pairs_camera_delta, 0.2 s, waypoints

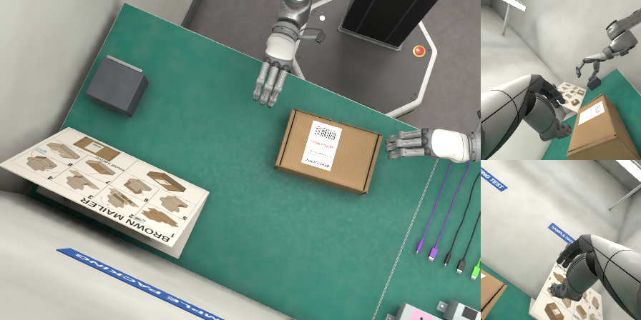R 67 -148 1261, -33 88 35, -12 33 -94, 45, tips 14 21 134, 25 82 135, 6 82 135, -12 81 132. L 369 -28 1240, -67 19 72, 74 18 65, 44, tips 14 -20 134, 25 -81 135, 7 -81 135, -11 -82 132. Base. Camera 1414, 0 -14 -99

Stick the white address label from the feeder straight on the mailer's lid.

done
